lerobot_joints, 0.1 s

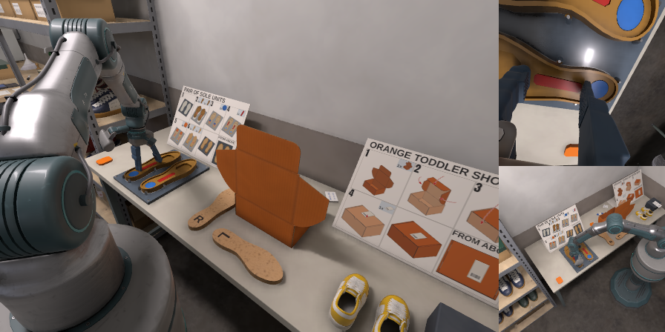R joints -33 64 72 9 50 -46, 556 379 39, -15 5 -99, -94 30 16, 78. Torso joints 303. Base. Camera -90 -354 613, 78 30 -54, 37 -93 1
{"j1.pos": -33.2, "j2.pos": 64.1, "j3.pos": 72.3, "j4.pos": 9.2, "j5.pos": 49.5, "j6.pos": -45.7, "grip.pos": 86, "t1.pos": 302.6, "forward.pos": 0.0, "left.pos": 0.0, "turn_left.pos": 0.0}

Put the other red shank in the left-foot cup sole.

{"j1.pos": -33.1, "j2.pos": 64.3, "j3.pos": 72.0, "j4.pos": 9.4, "j5.pos": 49.9, "j6.pos": -46.0, "grip.pos": 98, "t1.pos": 302.5, "forward.pos": 0.0, "left.pos": 0.0, "turn_left.pos": 0.0}
